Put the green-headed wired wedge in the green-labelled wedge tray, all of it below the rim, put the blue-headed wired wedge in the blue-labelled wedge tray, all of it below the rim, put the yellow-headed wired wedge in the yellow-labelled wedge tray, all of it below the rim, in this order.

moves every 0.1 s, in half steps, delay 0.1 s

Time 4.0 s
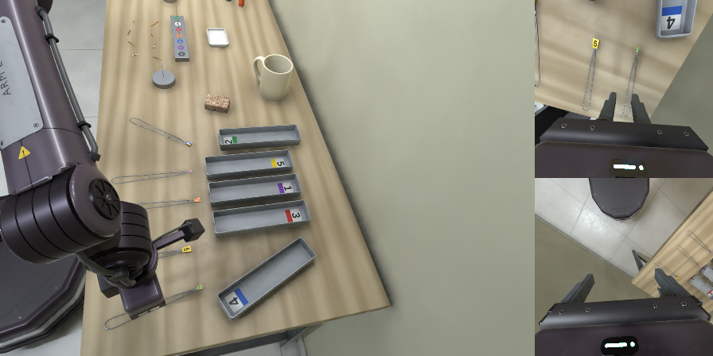C555 R405590281500600500560500580110e326493275 L470648284499600500544501410027e429556345

L495502495498502500500
hold
hold
hold
hold
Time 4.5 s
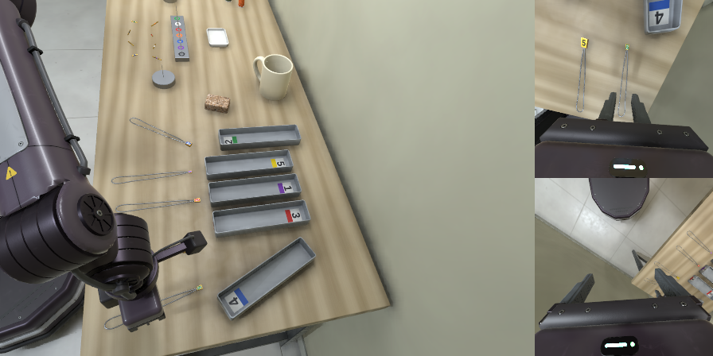C555 R405590282500600500560500580110e326493275 L471649282500600500542500409027e426558340

R496498498 L493498505
L491496505
R496498500
R496498500
hold
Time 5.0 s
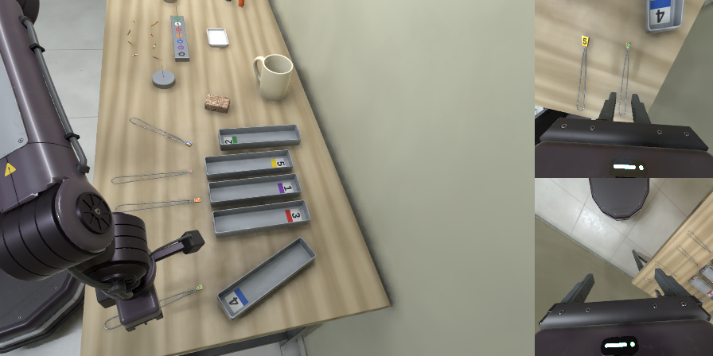C555 R405590282500600500560500580110e326493275 L470648282500600500542500409027e427558341

hold
L496518504
L498536504
L498542504
L498536502
L496522502
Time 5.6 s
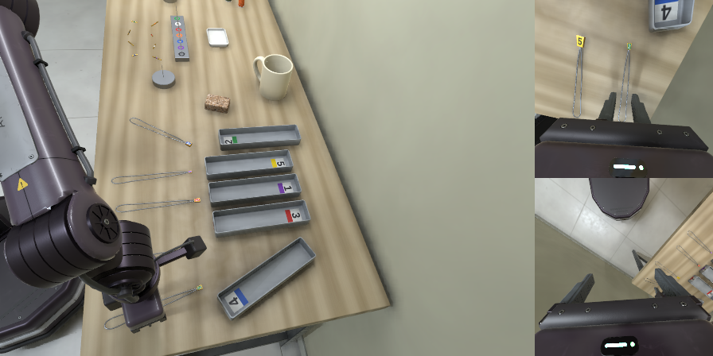C555 R405590281500600500560500580110e326493275 L470655283499600500542500409027e426562339

hold
hold
hold
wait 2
L496496504
hold
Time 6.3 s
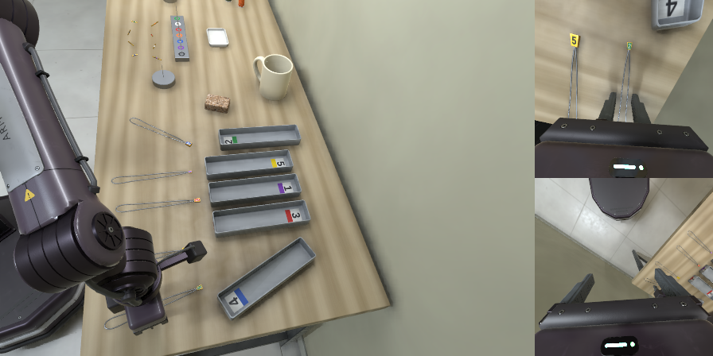C555 R405590281500600500560500580110e326493275 L470658283500600500542500409027e425564338

hold
hold
L496500502
L496504502
L495506505
L495506505
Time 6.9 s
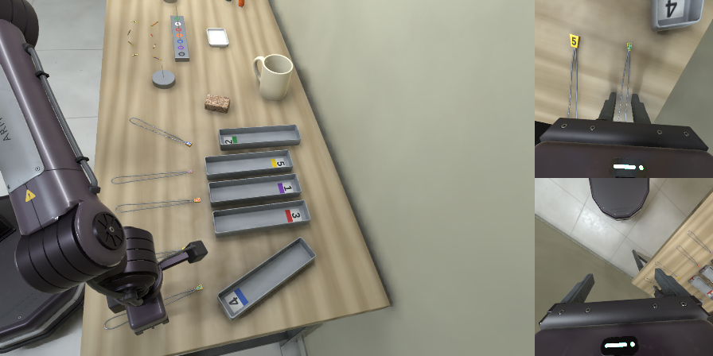C555 R404590281500600500560500580110e326493275 L471658283500600500542500409027e425565338

L494504503
L496498502
hold
hold
hold
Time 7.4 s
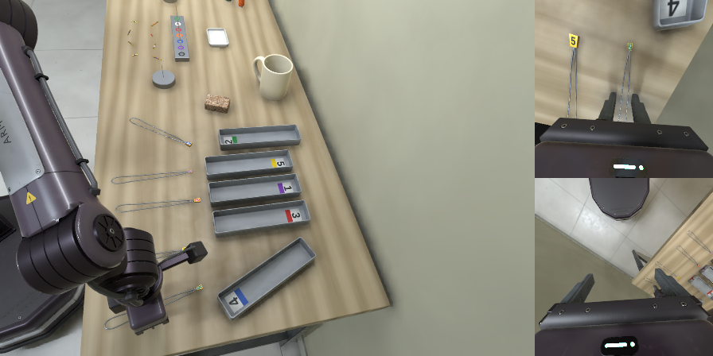C555 R404590281500600500560500580110e326493275 L471659283500600500542500409027e424565338

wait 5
L495500505
hold
hold
hold
hold
L494500503500500500473
hold
hold
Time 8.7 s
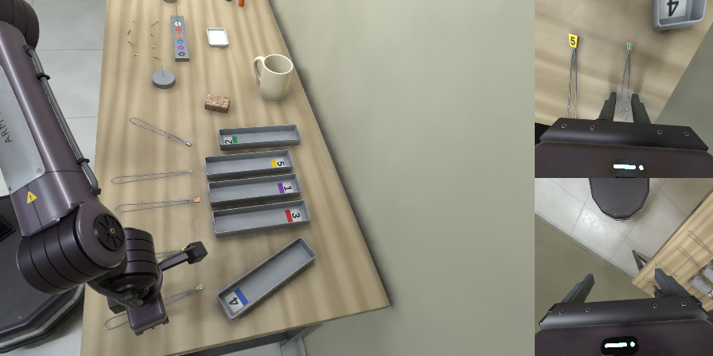C555 R404590281500600500560500580110e326493275 L471659283500600500542500409027e425565338

hold
hold
hold
hold
hold
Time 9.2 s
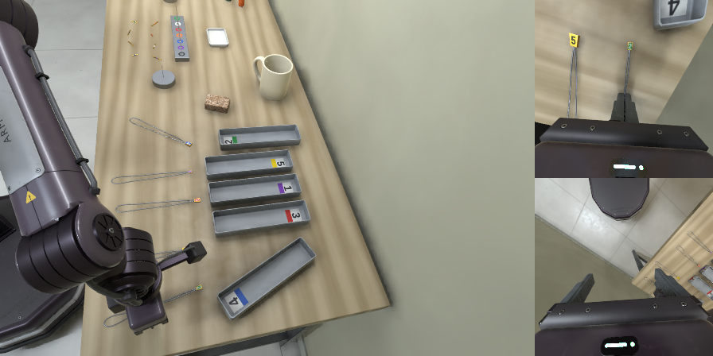C555 R404590282500600500560500580110e326493275 L470659283500600500542500409000e425565338

hold
hold
L496476502
L499452506
L507440525500500498500
L514444549500502498500
